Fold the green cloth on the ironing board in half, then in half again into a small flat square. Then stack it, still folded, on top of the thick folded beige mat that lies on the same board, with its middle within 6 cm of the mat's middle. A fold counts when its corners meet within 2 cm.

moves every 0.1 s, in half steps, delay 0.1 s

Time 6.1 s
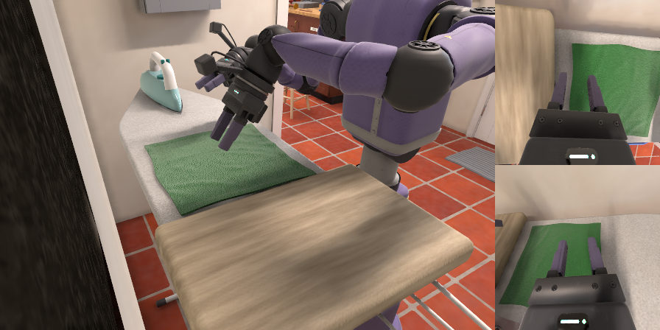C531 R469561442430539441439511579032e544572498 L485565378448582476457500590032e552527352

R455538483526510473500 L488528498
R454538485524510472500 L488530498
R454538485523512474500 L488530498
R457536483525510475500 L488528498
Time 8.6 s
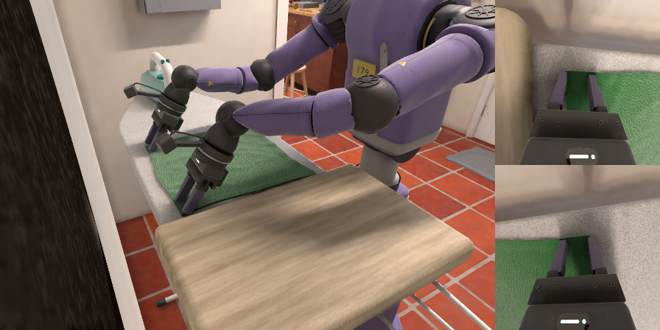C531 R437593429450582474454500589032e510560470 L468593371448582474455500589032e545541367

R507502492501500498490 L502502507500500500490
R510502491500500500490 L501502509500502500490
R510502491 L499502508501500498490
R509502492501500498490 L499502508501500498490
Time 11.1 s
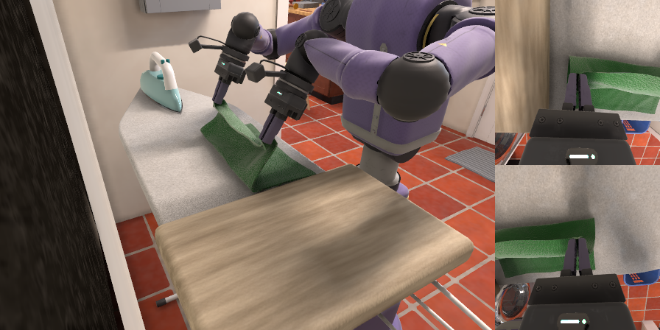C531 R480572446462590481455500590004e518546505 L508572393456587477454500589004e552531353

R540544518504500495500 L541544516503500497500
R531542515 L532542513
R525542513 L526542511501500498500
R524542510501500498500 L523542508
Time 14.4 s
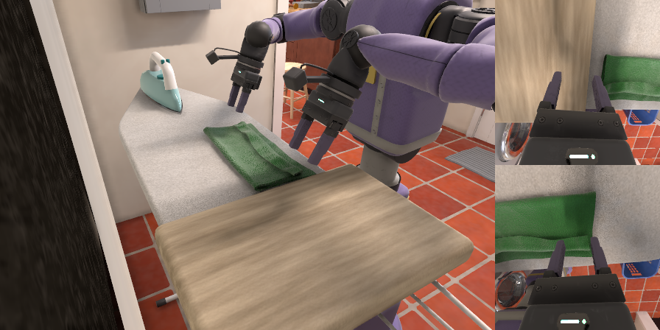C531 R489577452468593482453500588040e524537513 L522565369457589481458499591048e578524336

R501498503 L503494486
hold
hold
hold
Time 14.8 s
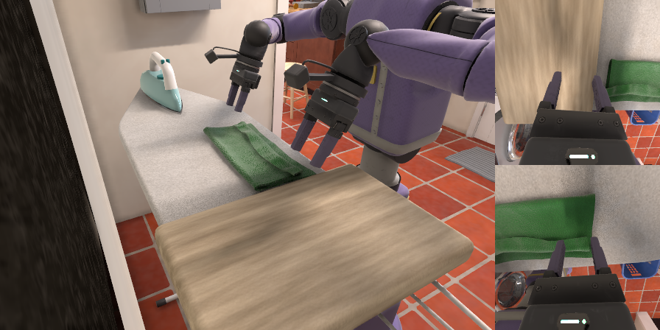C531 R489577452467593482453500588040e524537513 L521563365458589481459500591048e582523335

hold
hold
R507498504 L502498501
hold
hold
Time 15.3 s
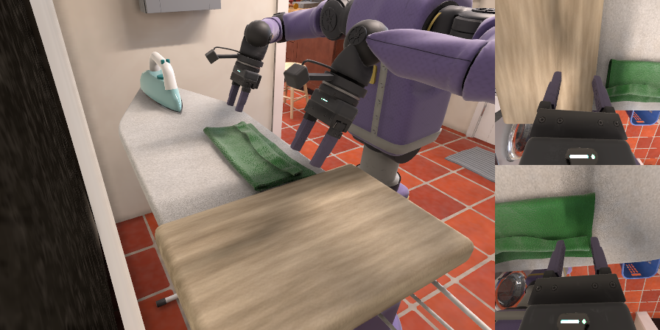C531 R489577452467593482453500588040e524537513 L521563365458589481459500591048e581523335

hold
R503502499503500499500 L490508524501498498500
R502506494503500497500 L476516551504498495500
R499508489502500494500 L465522573506498489500
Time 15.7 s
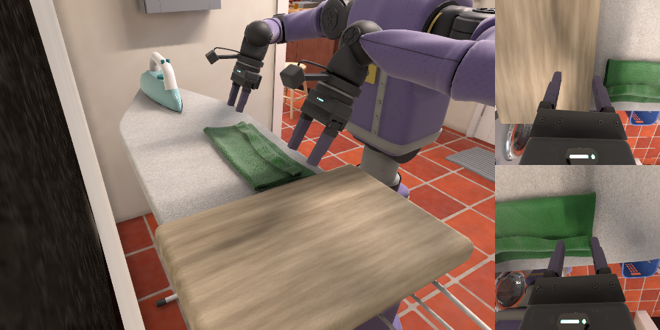C531 R489577452468593483453500588040e524538513 L520564369459589481458500591048e579524336

R499510485503500491500 L461526584506498487500
R499512485505500491500 L459528590506498487500
R501512484505498491500 L461530590506498487500
R504514482505498491500 L468536584508496488500
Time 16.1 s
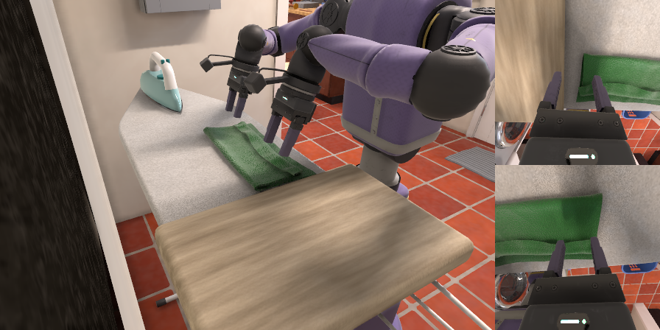C531 R488580448474596486453500588040e520546507 L510571387469594484456501590048e559527346

R503516480505500491500 L474542578508496488500
R503520480505500491500 L480550567508496488500
R502526482504500493500 L485556556508496488500
R502530488504500495500 L490556535508496490500
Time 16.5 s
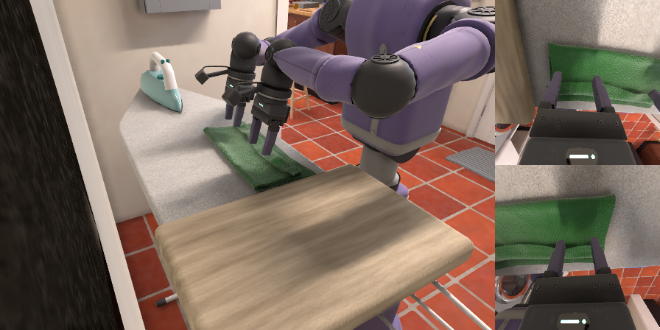C531 R488584444481598490452500588040e517552500 L504581403479597488453501588048e546532361

R501532492501500496500 L495550515504498493500
R501528496501500496500 L501538504503500497500
R506520500 L506526502503500497500
R516510508501500498500 L517514506
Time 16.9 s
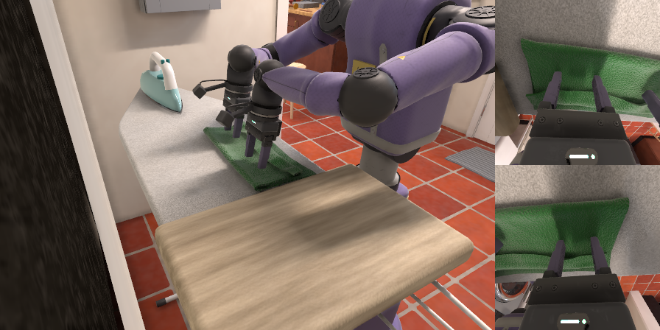C531 R488591443485599492452500588040e517555497 L502591407484598491452501588048e544538367

R527502513503500497500 L529504514503500499500
R536500518504500493500 L540498520503500497500
R540500520504500493500 L545498522502500494500
R542498520504500493500 L549500523502500494500
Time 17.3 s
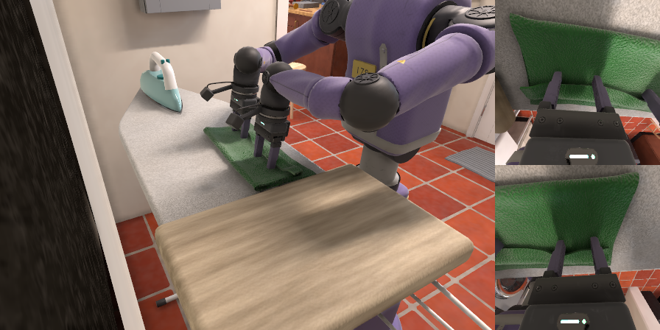C531 R494592446488599494452500588040e519554500 L509592410487599493452500588048e545540366

R542498520505500491500 L549500523503500497500
R542498520503500491500 L547498522503500497500
R540496520503500492500 L544496521502500494500
R530484517504502495500 L535484516
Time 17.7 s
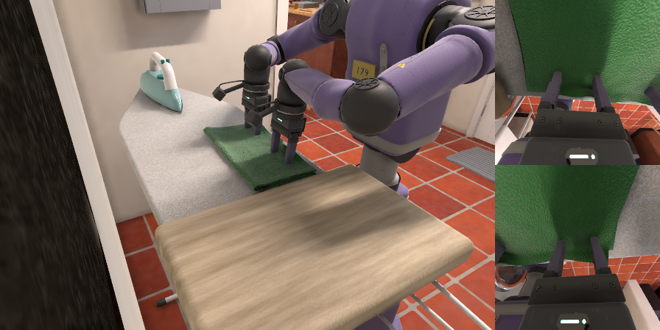C531 R501592450493600496452500588040e521551505 L518592415489599494452500588048e545542366

R515472511 L526468504500500500500
R498464506499500504500 L510454482497502508500
R482462502494500511500 L496444461494504513500
R472464501490500516500 L486442441490504518500
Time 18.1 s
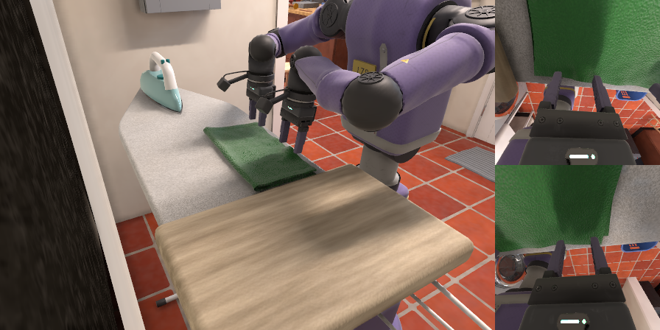C531 R504586453493600496453500588040e522547508 L522584414487599493453500588048e545540365

R466468501490500518500 L480442428489504520500
R468474500492500518500 L486448415489504520500e539456439
R473480499492500516500 L496456406490504518500
R477484499493500515500 L505464398490502516500
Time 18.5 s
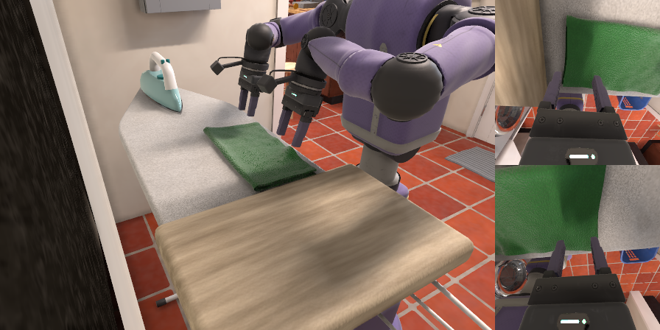C531 R496580453480597489453500588040e522540511 L519573398472595487456500590048e551531354

R481488500494500513500 L509470398493502515500
R483490501494500513500 L509472398493502515500
R485490499494500513500 L510474400493502515500
R489492501494500511500 L511478417494502511500
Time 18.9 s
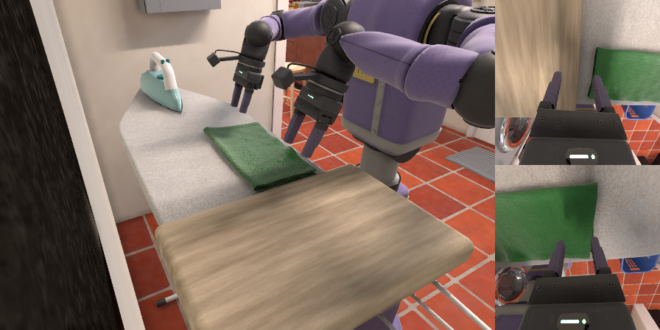C531 R491577452471595484452500588040e523535513 L520566376462591483458499591048e568526340

R493494502497500508500 L508482439494502506500
R497496503499500504500 L505490468
hold
L503498499499500502500
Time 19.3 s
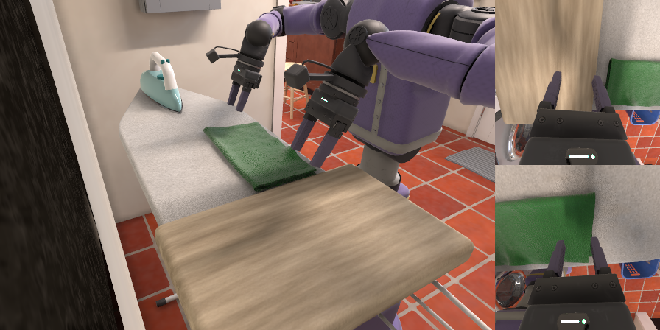C531 R490576452467593482452500588040e523532514 L521563365458589481459500591048e581525335

hold
hold
R525516513504504493486
R549534525508508482500e499454504
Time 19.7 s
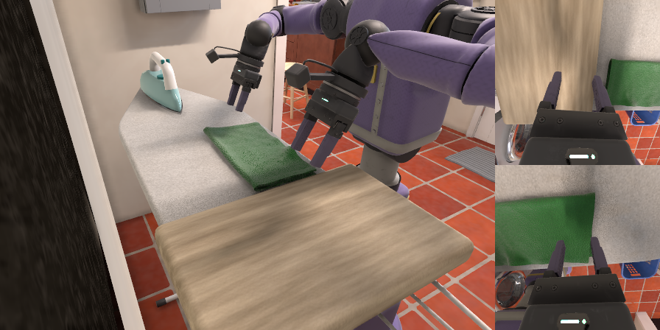C531 R490577452468593483453500588040e523532514 L521563365457588481459500591048e582525335

R561542533510510476500
R564544536512512477500
R552540528511510480500
R535536520506506487500
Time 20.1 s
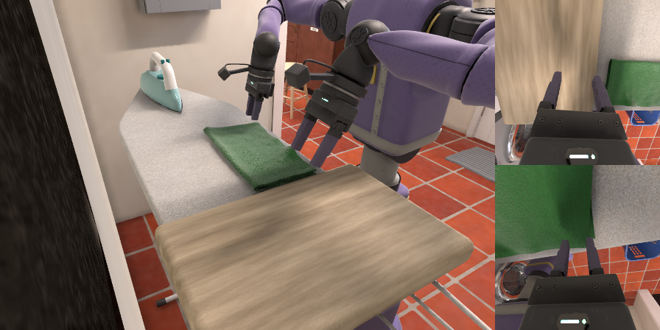C531 R502587459482598492460500592026e523522514 L521563365457588481459500591048e582525335

R519534513503502492500
R509530505
R504516501
hold
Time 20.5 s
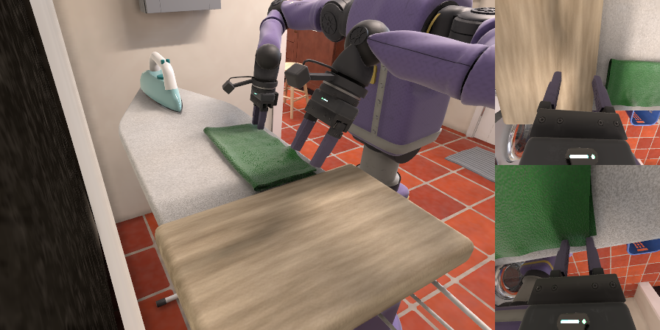C531 R505594460487599494461500592026e524528515 L521563365457588481459500591048e582525335

hold
R503500503500500500490
R503500503500500500490
R504500501500500500490
R502500501500500500492
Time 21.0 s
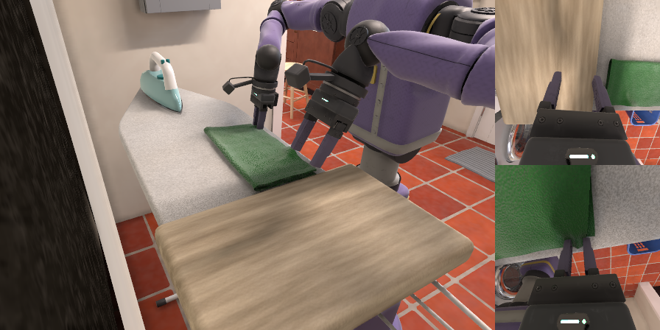C531 R505594460487599494462500592016e524528515 L522563365457588481459500591048e582525335

R501500503500500500494
hold
hold
hold
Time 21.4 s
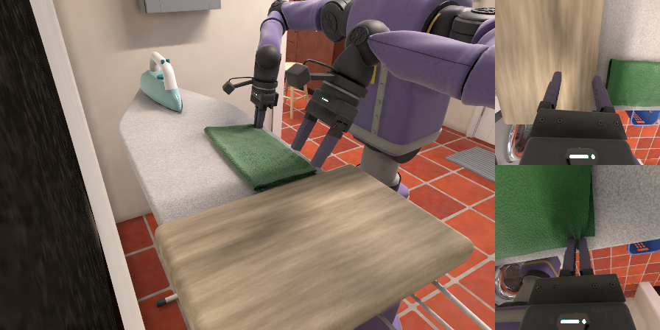C531 R505594460488599494462500592006e524529515 L522563365457588481459500591048e582525335

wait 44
R501498503
R501496503
hold
hold
hold
hold
R501496503
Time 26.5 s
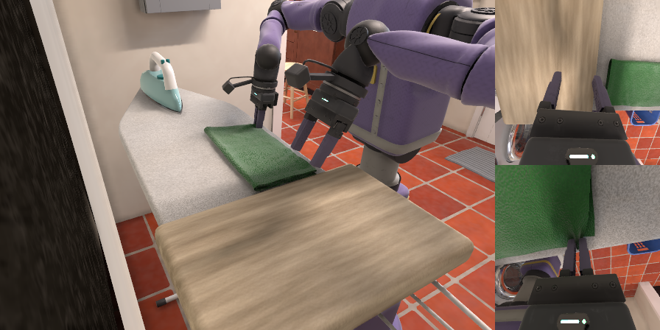C531 R505594460488599494462500592005e524528515 L521563365457588481459500591048e582525335

hold
R504496501
hold
hold
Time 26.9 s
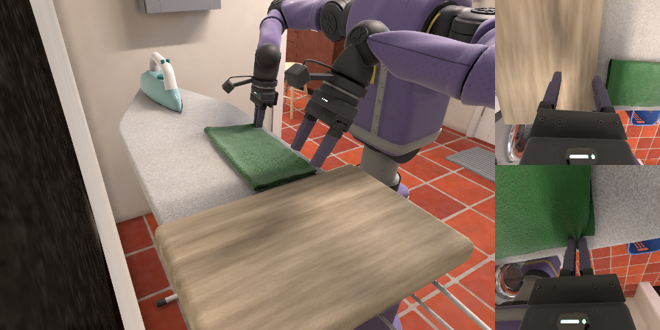C531 R505593460487599494462500592005e524528515 L521563365457588481459500591048e582525335

hold
R496480499499500502500
R489462496499498502500
R483456494499498504500
R479458493499496504500
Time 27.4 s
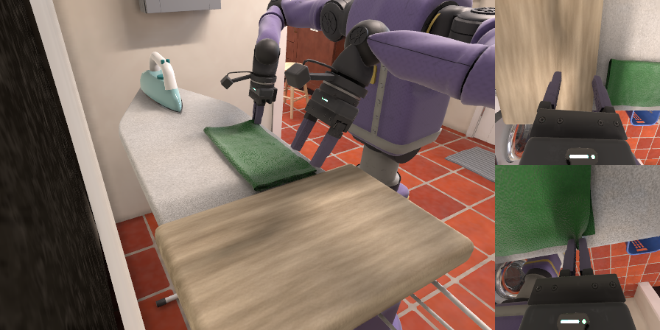C531 R504589460487599494461500592005e523525514 L521563365457588481459500591048e582525335

R478470497499496504500
R481486500499496504500
R497512508500496500500
R515532513501496496500
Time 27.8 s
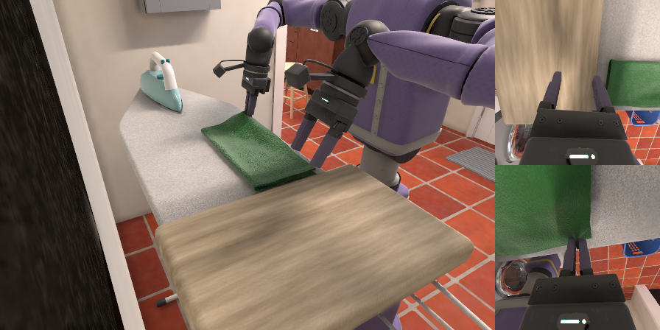C531 R499583458484599493458500591005e523525514 L521563365457588481459500591048e582525335

R520538515503498497500
R519532513501500496500
R513516506501500498500
R508504503
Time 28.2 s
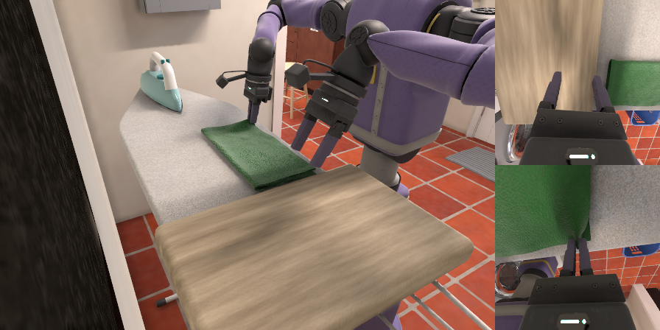C531 R501591461487599494457500590005e523525514 L521563365457588481459500591048e582525335

hold
R503498503
hold
hold
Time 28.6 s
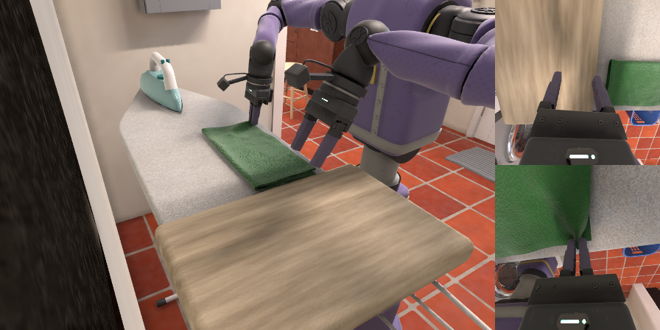C531 R502591461488599494457500590005e523526514 L521563365457588481459500591048e582525335

R504498501500500500535
hold
hold
hold
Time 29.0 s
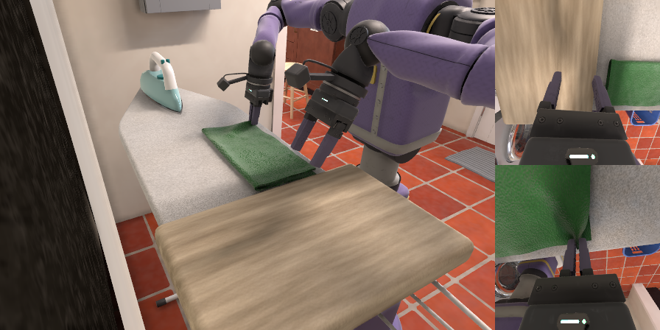C531 R502591461488599494457500590011e523526514 L521563365457588481459500591048e582525335

R501498503
hold
hold
hold
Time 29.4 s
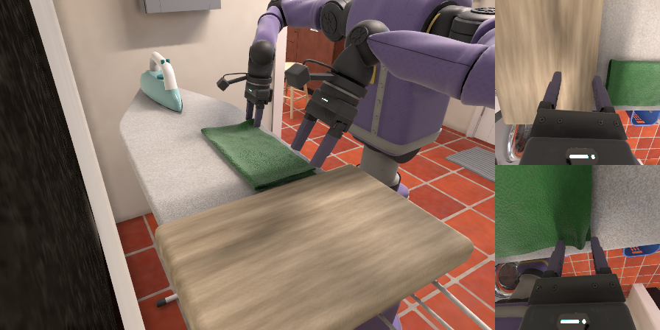C531 R502591461488599494457500590040e523526514 L521563365457588481459500591048e582525335

R504494501
R498474499499500502500
R491452495498498506500
R475448485493496515500e496456494
R460452474489494521500e497486497
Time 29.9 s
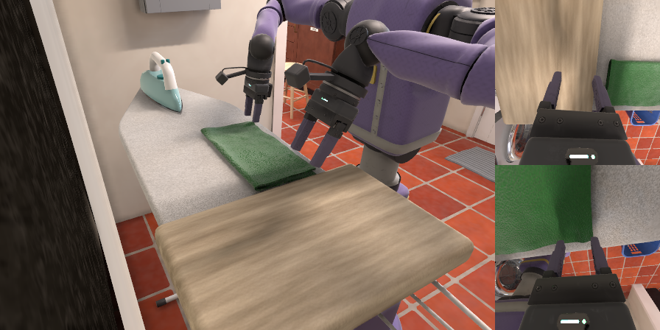C531 R500586460486599493456500590040e523520514 L521563365457588481459500591048e582525335

R453464470487494525500e494504498
R455474472487496525500e492504497
R474484483490498516500
R494494494496498507500
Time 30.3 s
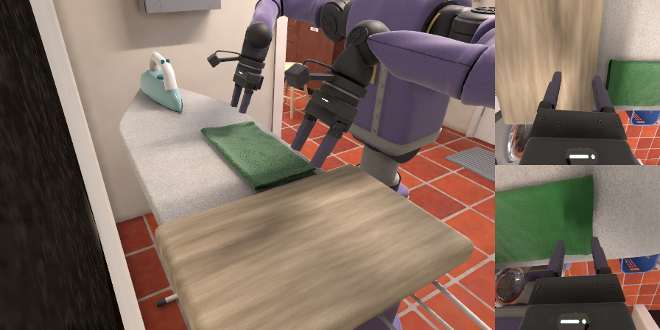C531 R490578454470594484453500588040e522518513 L521563365457588481459500591048e582525335

hold
hold
hold
R503498503e503518505
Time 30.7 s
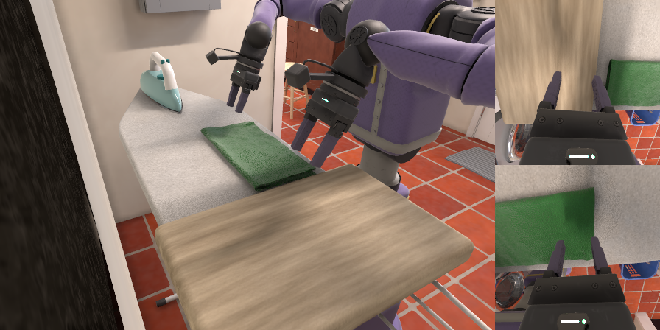C531 R489578453467593482452500588040e521518513 L522563365457588481459500591048e582525335

Re502530507
hold
Re501506503
Le497492501
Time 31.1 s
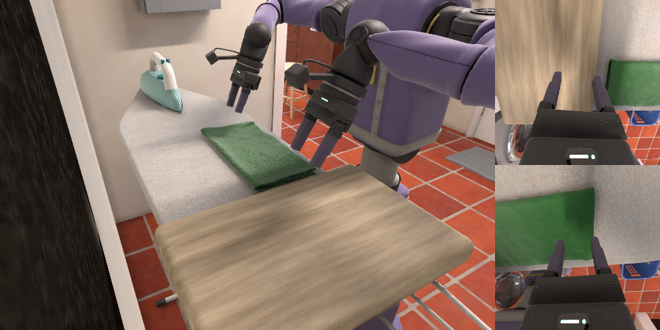C531 R489578453467593482452500588040e522523514 L521563365457588481459500591048e582525335

hold
hold
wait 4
R503498503
R500498506
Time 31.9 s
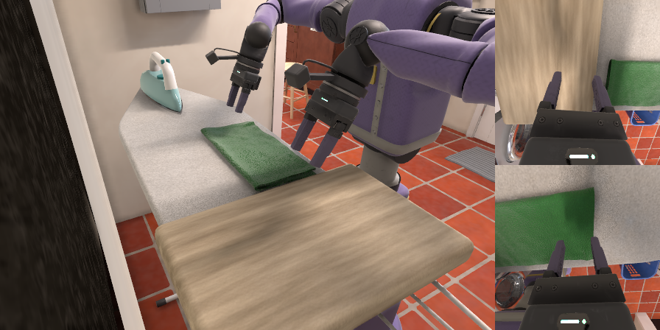C531 R489578453467593482452500588040e522523514 L521563365457588481459500591048e582524335

R497498509499502502500
R496500513501504504500e515548507
R496504511500502506500e520572504
R499506504499500504500e518582496
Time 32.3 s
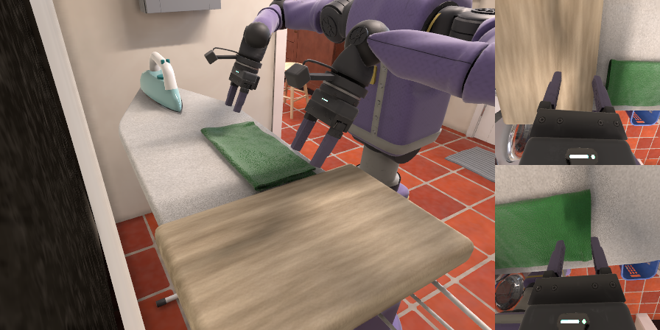C531 R488578454465592483454499589040e524529515 L521563365457588481459500591048e582524335

R501506496497500501500e513580485
R503506491497498501500e507564479
R504504493500498500500e501538484
Re499516491
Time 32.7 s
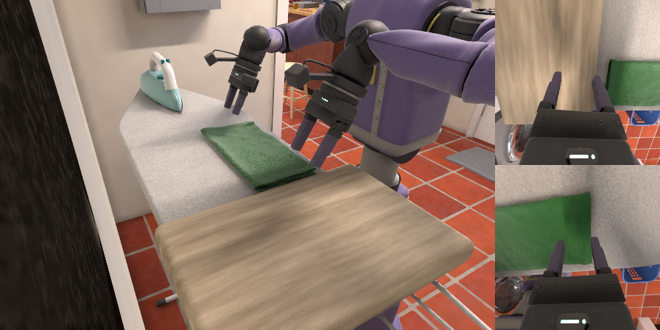C531 R487579454464591481453500588040e528546512 L521563365457588481459500591048e582524335

L502500501
hold
hold
R500524500
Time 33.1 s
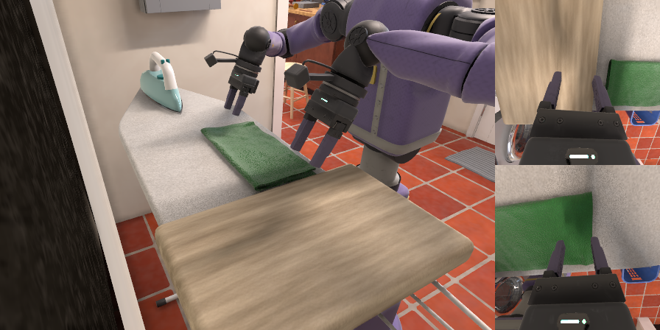C531 R487579453464591481453500588040e528548512 L521563365457588481459500591048e581524335

R497546497
R498546499
R500538500
R502532501
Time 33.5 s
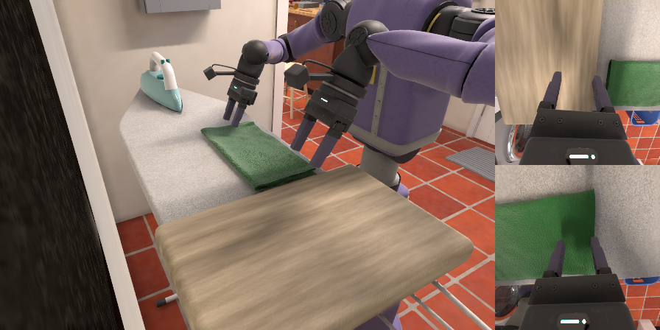C531 R486588452464592481453500588040e529551511 L521563365457588481459500591048e581524335

R502526501
R502516501
hold
hold
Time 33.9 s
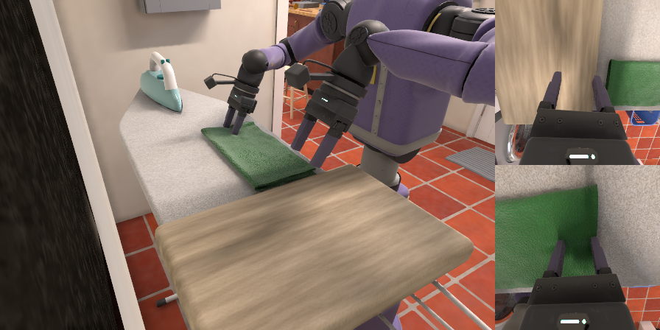C531 R486593452464591481453500588040e531554510 L521563365457588481459500591048e581524335

hold
R504502501500500500490
R504502501500500500490
R502502501500500500490
R502502501500500500490
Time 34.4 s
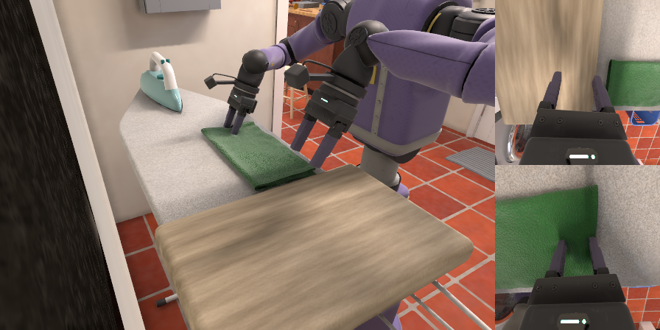C531 R486593452464591481453500588031e531554510 L521563365457588481459500591048e581524335

R503502503500500500490
R501502503500500500490
R501502503500500500490
R502502501500500500490
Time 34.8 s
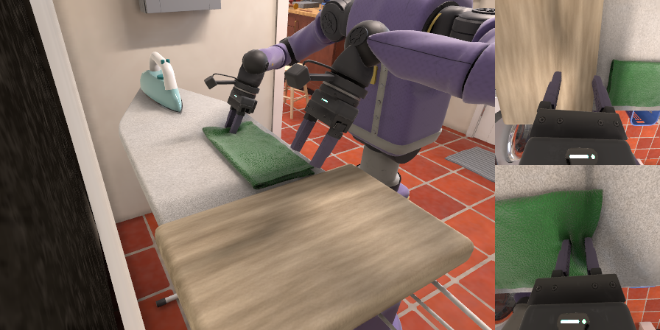C531 R486593452464591480453500588022e531553510 L521563365457588481459500591048e581524335

R502502501500500500490
R501502503500500500490
R501502503500500500493
R503502503500500500493
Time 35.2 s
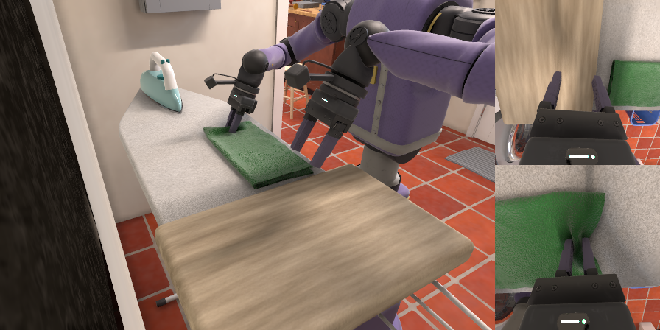C531 R486593452464591480452500588014e531553510 L521563365457588481459500591048e581524335

R504502501500500500494
R502502501503500499494
hold
R504502501500500500500
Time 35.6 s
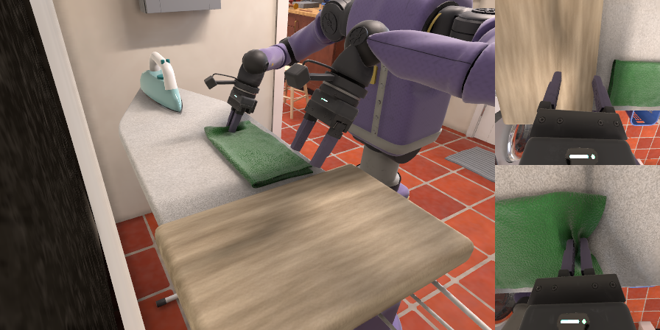C531 R486593452464591481452500588008e531554510 L521563365457588481459500591048e581524335

hold
hold
hold
R506476494
